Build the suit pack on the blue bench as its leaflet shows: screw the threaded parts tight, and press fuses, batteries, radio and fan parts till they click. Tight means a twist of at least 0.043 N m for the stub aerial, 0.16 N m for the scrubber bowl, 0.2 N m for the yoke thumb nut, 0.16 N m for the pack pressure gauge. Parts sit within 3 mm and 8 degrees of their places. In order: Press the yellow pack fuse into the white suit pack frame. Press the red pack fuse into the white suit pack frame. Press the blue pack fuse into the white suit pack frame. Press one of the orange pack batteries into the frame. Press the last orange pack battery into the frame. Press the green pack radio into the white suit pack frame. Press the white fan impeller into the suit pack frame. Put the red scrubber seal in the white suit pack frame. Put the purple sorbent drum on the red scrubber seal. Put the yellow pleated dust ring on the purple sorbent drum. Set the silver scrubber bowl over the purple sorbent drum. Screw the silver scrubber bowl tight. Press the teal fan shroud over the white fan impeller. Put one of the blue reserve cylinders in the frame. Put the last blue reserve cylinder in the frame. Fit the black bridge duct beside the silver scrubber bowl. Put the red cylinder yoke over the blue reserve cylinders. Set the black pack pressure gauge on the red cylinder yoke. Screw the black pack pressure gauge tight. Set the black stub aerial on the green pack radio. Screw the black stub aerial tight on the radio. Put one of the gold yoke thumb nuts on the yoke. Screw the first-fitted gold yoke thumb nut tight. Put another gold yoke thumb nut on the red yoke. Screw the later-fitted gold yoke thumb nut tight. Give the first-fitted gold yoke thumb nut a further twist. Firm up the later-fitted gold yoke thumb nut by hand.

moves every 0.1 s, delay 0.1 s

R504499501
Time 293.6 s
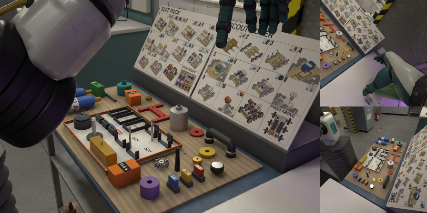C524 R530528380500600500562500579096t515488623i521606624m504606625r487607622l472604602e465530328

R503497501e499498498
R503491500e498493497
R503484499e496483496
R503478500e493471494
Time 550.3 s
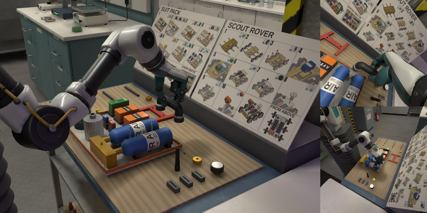C524 R506600477501600499584500554018t515531624i524564625m506564625r490543556l478541551e433586413

B488539500
B486546500
B485550500
B484551500
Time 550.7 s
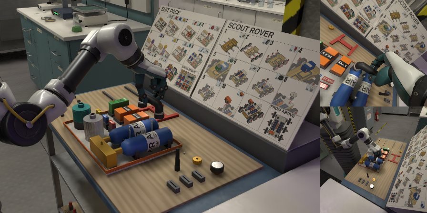C524 R489599483501600499584499554018t515531624i524564625m506564625r490543556l478541551e417586419

B484550499
B486545499
B488538500
B491529500
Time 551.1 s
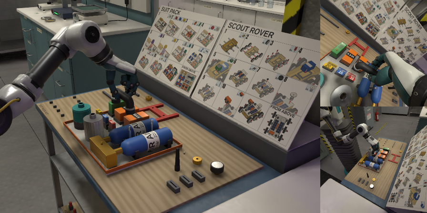C524 R467599490502600499584499554018t515531624i524564625m506564625r490543556l478541551e394585427

B494519500
hold
R502500499
hold
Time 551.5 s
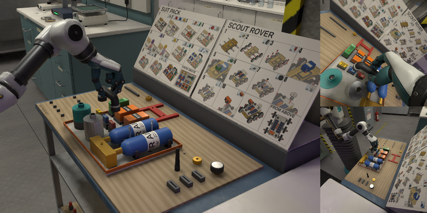C524 R460599493502600499584499554018t515531624i524564625m506564625r490543556l478541551e389585428

hold
hold
hold
hold
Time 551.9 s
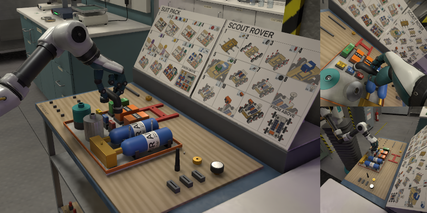C524 R461599492501600499584499554018t515531624i524564625m506564625r490543556l478541551e389586429

hold
hold
R478497502
R456495505
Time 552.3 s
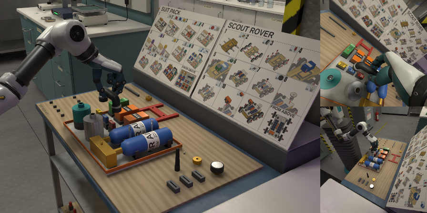C524 R461599492501600499584499554018t515531624i524564625m506564625r490543556l478541551e389586429

R451499506500499499500
R460504505
R477505503
R492503501
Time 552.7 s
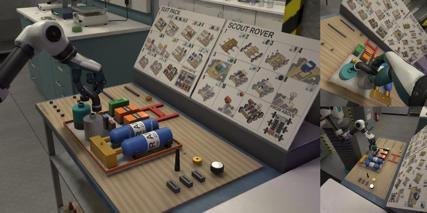C524 R444600494502600499584498555018t515531624i524564625m506564625r490543556l478541551e374592433

R500502500
hold
hold
hold
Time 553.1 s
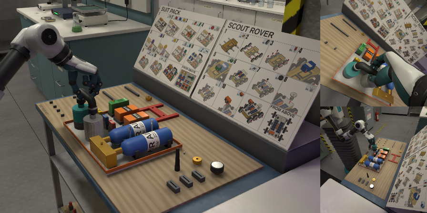C524 R442601494502600499584499555018t515531624i524564625m506564625r490543556l478541551e372592433

hold
hold
R498500501501499499500
R498502501502499499500
